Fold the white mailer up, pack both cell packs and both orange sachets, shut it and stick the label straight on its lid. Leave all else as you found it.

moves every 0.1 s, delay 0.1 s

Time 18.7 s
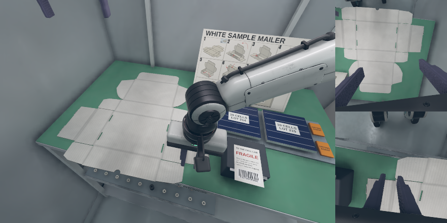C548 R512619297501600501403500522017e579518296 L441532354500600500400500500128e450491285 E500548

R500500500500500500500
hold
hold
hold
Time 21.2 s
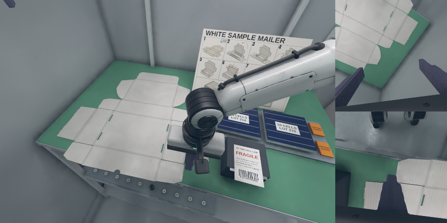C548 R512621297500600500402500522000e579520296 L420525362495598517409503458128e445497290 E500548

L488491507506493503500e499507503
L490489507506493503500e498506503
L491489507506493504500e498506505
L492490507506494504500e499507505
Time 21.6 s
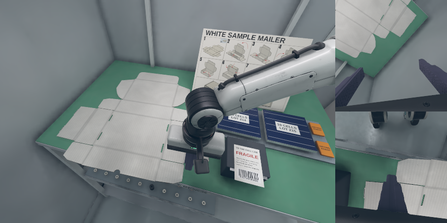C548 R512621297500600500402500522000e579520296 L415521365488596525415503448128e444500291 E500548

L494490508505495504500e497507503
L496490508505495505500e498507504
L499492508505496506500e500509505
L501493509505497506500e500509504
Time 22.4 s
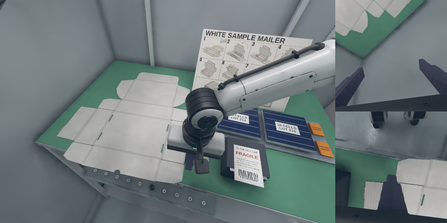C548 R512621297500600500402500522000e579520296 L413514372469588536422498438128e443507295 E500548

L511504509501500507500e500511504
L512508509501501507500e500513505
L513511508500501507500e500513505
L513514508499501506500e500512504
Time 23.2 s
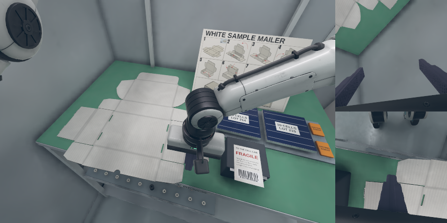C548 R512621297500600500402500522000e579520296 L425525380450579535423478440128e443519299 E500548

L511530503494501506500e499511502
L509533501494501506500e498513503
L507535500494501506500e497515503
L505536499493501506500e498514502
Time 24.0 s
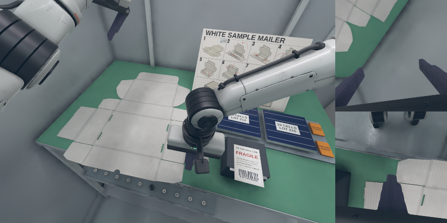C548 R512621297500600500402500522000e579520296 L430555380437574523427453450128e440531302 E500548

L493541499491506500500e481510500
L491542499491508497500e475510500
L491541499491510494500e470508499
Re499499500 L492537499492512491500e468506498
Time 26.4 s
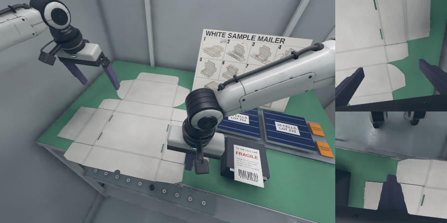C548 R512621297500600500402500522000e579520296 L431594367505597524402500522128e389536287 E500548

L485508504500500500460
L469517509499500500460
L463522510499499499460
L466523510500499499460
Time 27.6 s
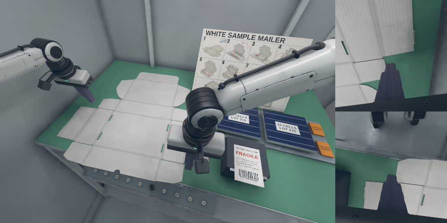C548 R512621297500600500402500522000e579520296 L411620373506597523402501522000e387547285 E500548

R503512502 L502511500500499500500
R506522504500499500500 L503521500
R504520504 L502521500
R501513502 L500514500500499500500
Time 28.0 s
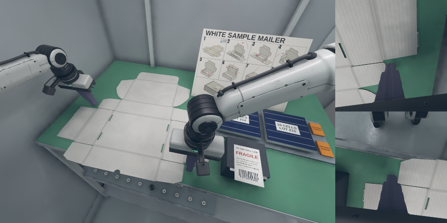C548 R514627298500600500402500521000e580523297 L412626373506597523402501521000e388549285 E500548

R500509499 L499508500
R500506500 L500505500
hold
hold
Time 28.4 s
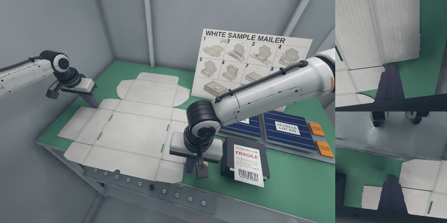C548 R514630298500600500402500521000e579526298 L411629373505597524402500520000e389551286 E500548

R500500502 L501501500
R499499503 L501500499
R496499507 L503500496
R494499508 L505500493
R492500504500501500500 L503500499500502500500
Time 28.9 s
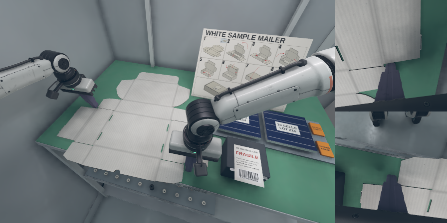C548 R512629300500600500402500521000e578526298 L412629372505597524402500520000e388551284 E500548

R490500502501502501500 L501500507500503500500
R492500502501502501500
L503500502499501499500
hold
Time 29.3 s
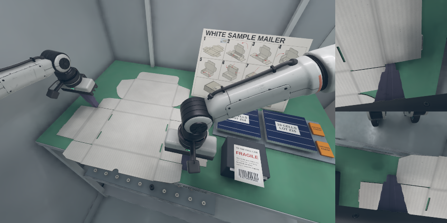C548 R510630301501600500403501523000e576526298 L412629373505597524402500522000e390551286 E500548

hold
R500492498 L501499503
R502484497 L499499507
R506483510502500500500e509486495 L498498507
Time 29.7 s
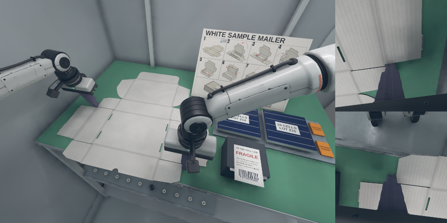C548 R510628300500600500403500523000e577525298 L412629374506597523403500523000e391551286 E500548

R509487528504500499500e507489496 L499499504
R510492540505500499500e506495497 L499500503
R511497545505500499500e503500499 L499500503
R512500545505500499500e501502500 L500499503
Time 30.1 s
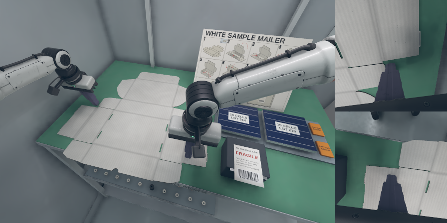C548 R514622313501600506403500523000e580521296 L411629376506597523403501523000e393551288 E500548

R512500545506500499500
R512499545506499499500 L500500502
R512499546506499498500 L500500503500499500500
R512499546506500498500 L500500503
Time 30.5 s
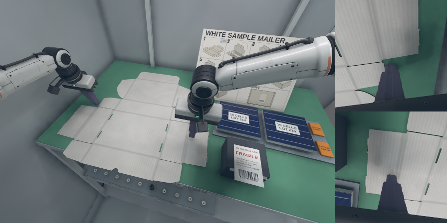C548 R520622333503599514403500522000e580524297 L411628378506597523403501523000e394551289 E500548

R511501544506500499500e494505503 L500499502
R509511537506500499500e492508504 L500499502
R506520528505500499500e492513504 L500500503
R502517515504500499500 L501502502
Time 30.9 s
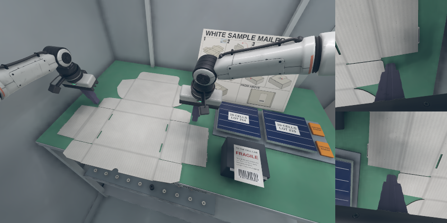C548 R524626351505598521403500522000e577528299 L411628379506597523402501522000e396551290 E500548

R498508506502500500500 L503503500
R494502501 L506502498
R492500501 L508500497
R494497501 L505497498
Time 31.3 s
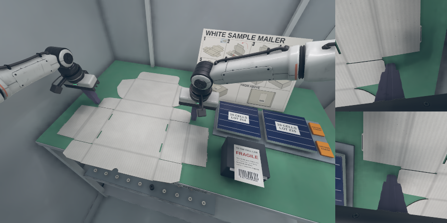C548 R523629354505597523403500522000e574530299 L413629379506597523402501522000e396552290 E500548

R495493501 L504494500500500500500
R495490501 L505491500
R495488500 L506489499
R494487500 L507487499
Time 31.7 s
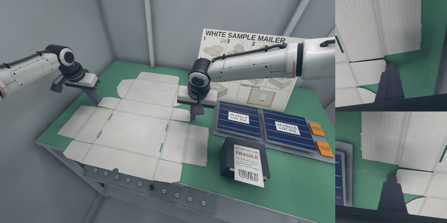C548 R523626354506597523403501523000e574528299 L413626378504597523402499521000e395550290 E500548

R493486501 L508486499
R491485501 L510485499e499491501
R489484502 L511485499e499490501
R487485502 L513485498
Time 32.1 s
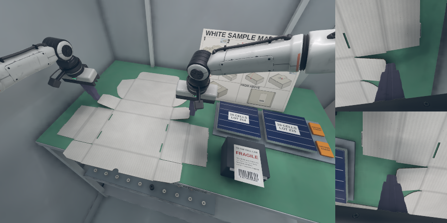C548 R521620354506597523403501523000e574526299 L415621378504597523402499521000e394547290 E500548

R485485503 L515485497
R482485504501499503500 L519486496499500496500
R479487504502500506500e496494500 L521488496499500494500
R476493505502500507500e495496500 L524493495498501493500
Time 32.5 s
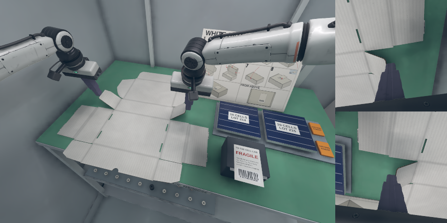C548 R516613356505597524403499522000e571523299 L420613377506597523402501521000e394544290 E500548

R474498505501499507500 L527499495498501493500
R473505506501499507500 L528506495498500492500
R473511505501500508500 L527512495498500492500
R475514505501500508500 L524508496498500492500
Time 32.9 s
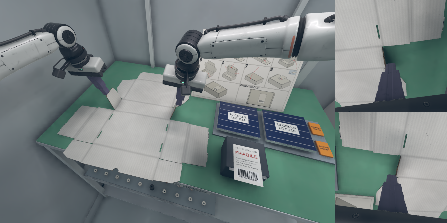C548 R505610358495596527403489522000e568523300 L431611375516597521403511521000e394545291 E500548

R476507506502500508500 L525506494498500492500
R477510505502500508500 L523510494499500492500
R478514505502500509500 L522514495498500491500
R481518504503500509500e500513501 L519518496498500491500
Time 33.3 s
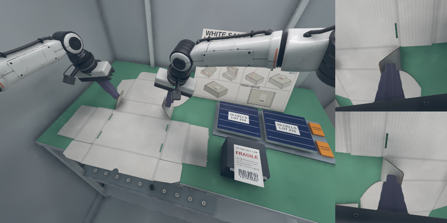C548 R494616361482594529406475522000e565531301 L443616372529594518405525521000e395550290 E500548

R484521503503500509500e500513501 L516521497498500491500
R489521502502500507500 L511521498499500493500
R494519502501500505500 L506519499499500495500
R498513501 L503513499
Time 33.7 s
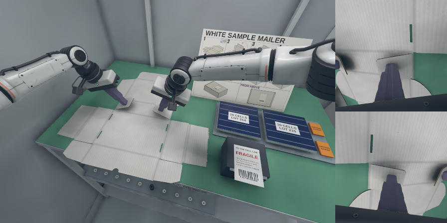C548 R487625362471590532409464521000e565537302 L449625371540590516409537520000e397557290 E500548

R500503501500500501500 L501504500
R501485500 L500486500e496489500
R501466500 L499467500
R500458500 L499458500
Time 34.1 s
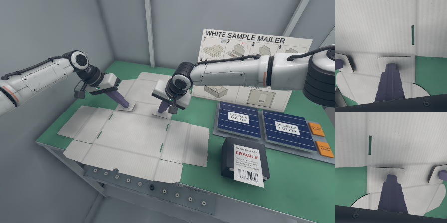C548 R487622362470590532410462521000e567534301 L449622370541590515410538520000e396553289 E500548

R499464496 L499464496
R495478478497499497500e500481498 L494478479499501503500
R493490459495499495500e496479498 L488489460497501506500
R492496449494499494500e495482498 L484495451497501508500
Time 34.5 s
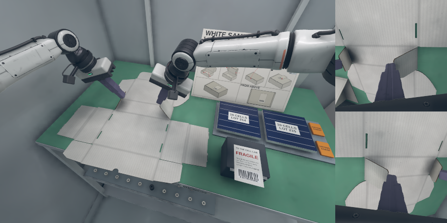C548 R486609355472591529409465521000e568525300 L447609364538591514408535520000e387547285 E500548

R497499449494499494500e496485498 L481499452497501508500
R510505453493499494500e505489497 L471505461496501508500
R523512456493499494500e513493496 L460512470496501508500
R530515459493499494500 L455515475496502507500
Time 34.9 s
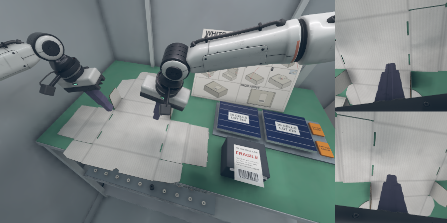C548 R488609334480596521406475522000e570520299 L436609346526596511405524520000e376545274 E500548

R532515460493499494500 L454515476496502507500
R533515460493499494500 L454515477496501508500
R532516460494499494500 L455516477496501509500e486495479
R532517460494499493500 L455516477497501508500
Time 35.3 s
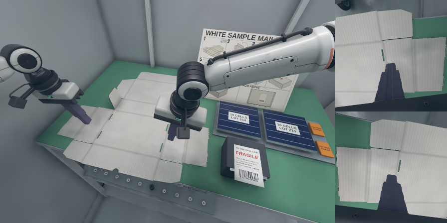C548 R502616316488599512404486523000e579520296 L416616335515599505403514521000e369545265 E500548

R529518460493500493500e509499497 L457517476497501508500
R517524460493500494500 L467524471497501508500
R505528464494499494500 L480528470497501508500
R498521478496499496500 L492520480498500505500
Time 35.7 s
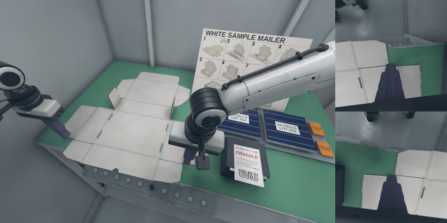C548 R512625298497600503403497523000e578522297 L399625323503600501402503522000e364545256 E500548

R497509493 L500509493
R498502500
hold
hold
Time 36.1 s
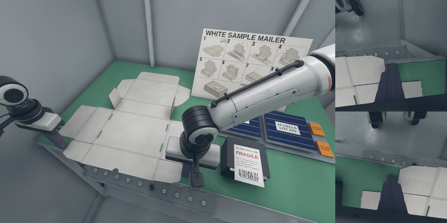C548 R511629294500600500403500522000e576524298 L399629320500600500402500522000e364546255 E500548

R496500501 L504500500
R493500501 L508500500500501500500
R494497501 L507497500
R496493501 L505494499
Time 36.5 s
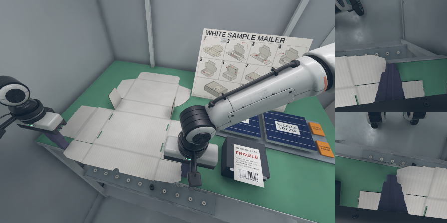C548 R510629295500600500403500522000e574524299 L400629320500600500402500522000e364546256 E500548

R495490502 L506491499
R495488502 L506489499
R494487502 L507488499
R493486502 L508487499
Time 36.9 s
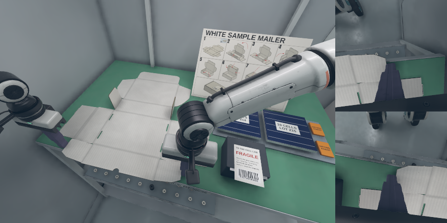C548 R509625295501600500403501522000e575522298 L401625320499600500403499522000e364545255 E500548

R491485503 L510486499
R489484503 L511485498
R487484504e494490499 L513485498
R485484504 L516485497
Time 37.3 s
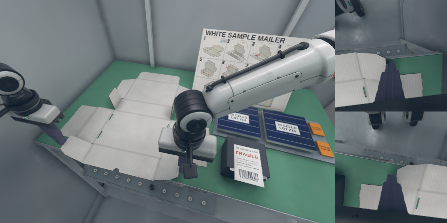C548 R506618295501600500403501522000e573518298 L403618319499600500403499522000e364543256 E500548

R481485505501500504500 L519486496499500496500
R479488506501500506500 L521488496498500494500
R476493507502500508500 L524494495498500493500
R474499507502500508500 L526499495498500492500
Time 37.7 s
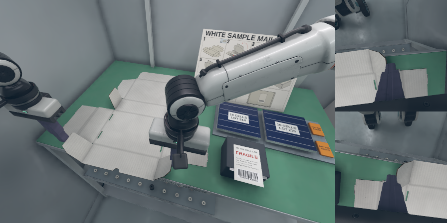C548 R500612297497600501403497522000e571516298 L409612318503600499402503522000e365542257 E500548

R474504507501500507500 L527505494498501492500
R475504506502500508500 L527507494499501492500
R476506506502500508500e493506503 L529513494498501491500e501502504
R476508507502500508500 L528518494497500491500
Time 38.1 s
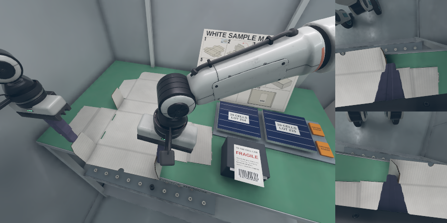C548 R488613300485599504404484522000e568520300 L421612315515599496404515522000e366543259 E500548

R477510506502500508500 L524512496498500491500
R479513504502500509500 L522513494499500491500
R481518505502501509500 L519517495498500491500
R484521505502500509500 L515521496498500492500
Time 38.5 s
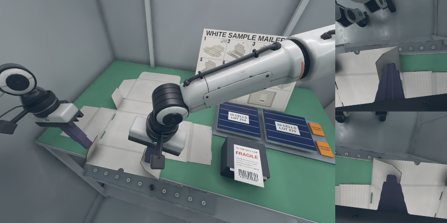C548 R479618302474596506406474522000e566524300 L431617313526596494406527521000e366545259 E500548

R489521503502500507500 L511521498499500493500
R494518501501500505500e501513501 L507519499499500495500
R497512500501500503500e500507501 L503513499
R499503500 L500503499500500499500
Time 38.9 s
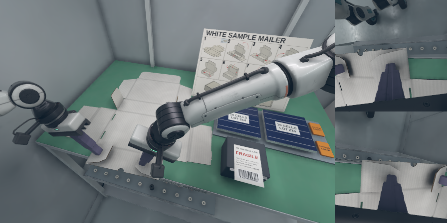C548 R474626303463593508410462521000e566532301 L436627312536593491410537520000e367549259 E500548

R501485500 L500482500
R501465500 L499462500
R498454501e506473495 L502453500
R496458500e501476495 L505458499
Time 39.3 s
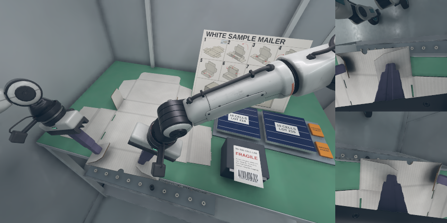C548 R474620303463592509410462521000e568529300 L436620311537592492410538521000e366547258 E500548

R495473501e499485497 L505473499
R494488501500498499500e495492499 L506488502500502500500
R492501498506487494500e481494501 L509499512504514499500
R489508496512476489540e467494502 L512504524509526499540
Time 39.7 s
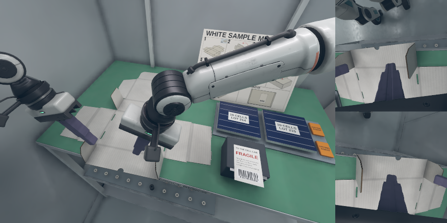C548 R472606303464593509409463520000e568520299 L438606312537593491410538522000e366544259 E500548

R488511496514471487540e462494501 L513507528511531499540
R488511496514470487540e461493498 L514507529512532499540
R488510495514470487540 L514507529512532499540
R488510496515471487540 L514507529512532499540e521503524
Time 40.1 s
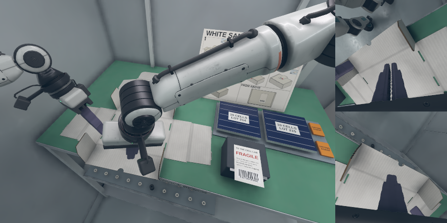C548 R466611301478596516406484469008e548517299 L445609325534594490434531568026e376547274 E500548

R488511497515471487540 L514507529512532499540e522501523
R489513497514470487540 L513508529512531499540e522504520
R492515499514470487526e470506493 L512514526512531498500e521507517
R494516500515471487500e479520499 L510521521512532498500e518508514
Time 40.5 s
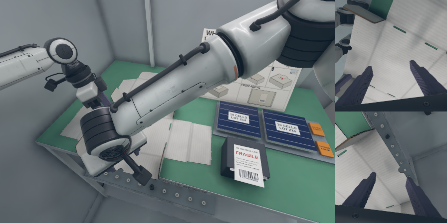C548 R462616300486595528426509434079e535516296 L450612336531595490470520593095e384548282 E500548

R498517501515471487500e488530503 L506527513513532499500
R499516502513473488500e492530503 L502528505512529499500
R499510501508483493500e495518501 L500519501507518499500
hold
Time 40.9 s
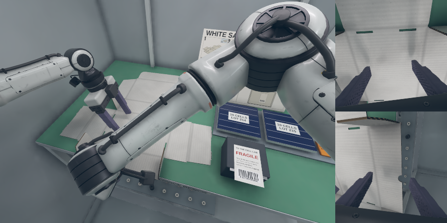C548 R460623300489590543465537414085e528527296 L453623342529595492517503598095e390552286 E500548

hold
R501500500500500500500
hold
R501501501 L500501500
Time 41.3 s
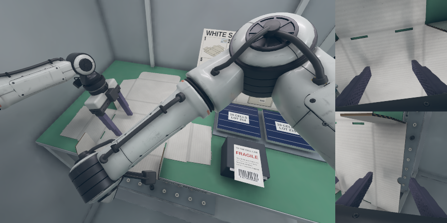C548 R460624300489589544471540413085e528528296 L453624342529595493522501597095e390553286 E500548

R508506504e510510505 L505506500501499500500
R515511507500499500500e521516509 L510511500501498501500
R512515509500498500500e517516507 L508511501
R506516509e507512503 L503509500
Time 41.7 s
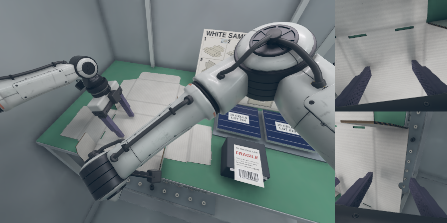C548 R464627303488589544472540413085e534533299 L455627342528596494521500598095e392554287 E500548

R502511507e502506501 L500508500
R500503505e500501500 L499508499
R501498506
R501495507
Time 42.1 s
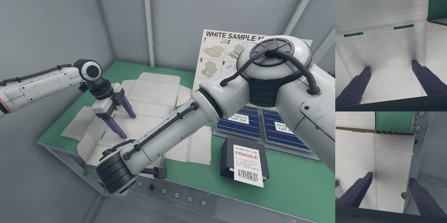C548 R465631306488589544472540413085e534535299 L456629343528596494520500598095e392555287 E500548

R501489506
R501483505
R501480508498500501500
R502480510494499502460
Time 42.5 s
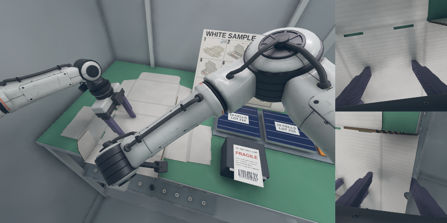C548 R465627307488589544473539412086e537532300 L456629343529596494520500598095e392555287 E500548

R502482514490498502460
R503485515486497503460
R503487516480496505500
R503489517476496505460 L499509497
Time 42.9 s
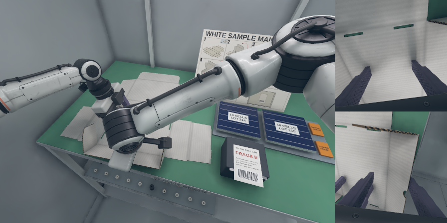C548 R466619311483595525476520405058e550531302 L456629343529596495520499598094e392555287 E500548

R502494512483497504471
hold
hold
R500503503
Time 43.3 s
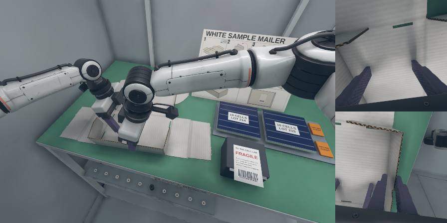C548 R467616314478597504480499402019e554534302 L456629343528596494520500598094e392555287 E500548

R500511503
R501519503500501500481
R501515503
R500512496 L499509498500500500500
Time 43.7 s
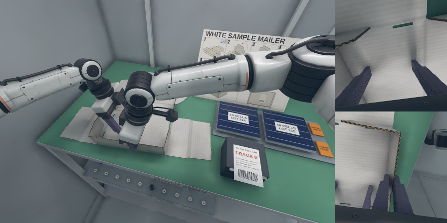C548 R466619316477597506480501402003e554536303 L456629343528596494521500598095e392555287 E500548

R500512496
hold
hold
L498507498
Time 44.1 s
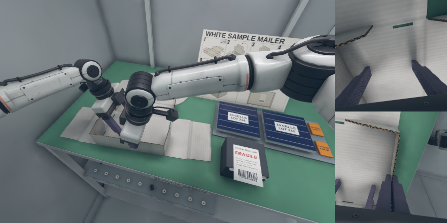C548 R466619316477597507481503402003e554536303 L456629343528596494521500598095e392555287 E500548

L498498498
L497489501501500501500
R496512496 L493486520504500504500
R491512496497504500500 L487492539507500509500
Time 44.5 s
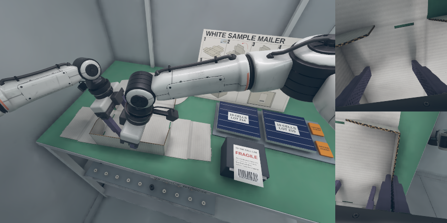C548 R467619315477597507481502402003e554535302 L455627343528596495521499598095e391554287 E500548

R489512497e486504500 L484496548508500511500
R489513497497503500500 L482497549509500511500
R493517497 L482496549510501511500
R497521497 L484497545509500511500
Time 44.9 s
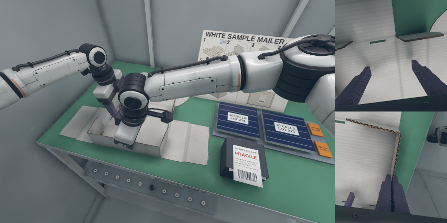C548 R463620315477597507477502403003e550536302 L449624361513599506521492597095e401551294 E500548

R499522497 L490498529505500507500
L496501512502500503500
hold
L499502502
